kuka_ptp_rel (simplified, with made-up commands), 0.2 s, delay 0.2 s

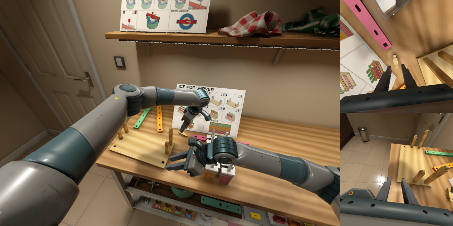R joints 63 29 -80 126 -119 56 10, 459 98 958, 7 71 -70, 100 -10 0, 36. L joints 87 9 -102 68 -102 89 -52, 731 83 921, 12 29 -95, -92 39 1, 36. Torso joints 750. Base. Head 14 37. Camera 142 19 1489, 77 20 -60, 25 -97 0

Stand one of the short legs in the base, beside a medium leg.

; hold
